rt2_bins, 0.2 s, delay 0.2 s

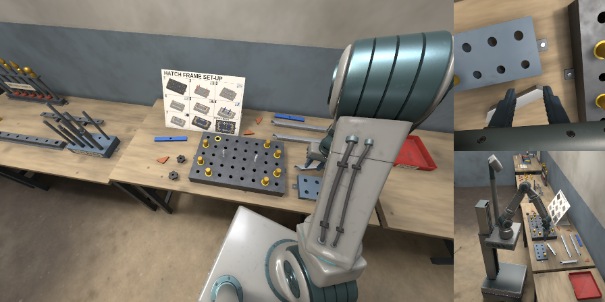R 448 11 114, 0 1 -100, -16 99 1, 37. Base. Head 26 56. Camera -13 182 725, 50 25 -83, 44 -90 0

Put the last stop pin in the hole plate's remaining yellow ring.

0 134 86 117 127 127 123 169 128 128 128 128 128
